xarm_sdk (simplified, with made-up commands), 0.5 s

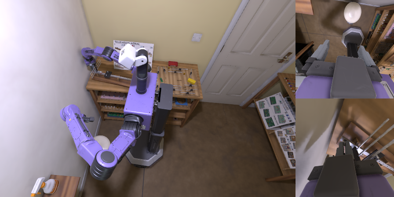R 615 -452 109, 0 0 -100, -77 -64 0, 8. L 380 251 322, 0 0 -100, 0 -100 0, 94. Base. Camera -23 563 1233, 3 -56 -83, -99 -13 6
right.set_servo_cartesian([614.8, -452.4, 108.5, -179.8, 0.0, -50.3])
right.set_gripper_position(76)
left.set_servo_cartesian([379.7, 250.9, 322.4, 179.9, 0.2, 0.0])
left.set_gripper_position(850)
base.move(0.0, 0.0, 0.0)

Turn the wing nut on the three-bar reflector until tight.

right.set_servo_cartesian([614.3, -453.3, 108.3, -179.9, 0.0, -98.6])
right.set_gripper_position(82)
left.set_servo_cartesian([379.5, 250.9, 322.5, 179.8, 0.2, 0.0])
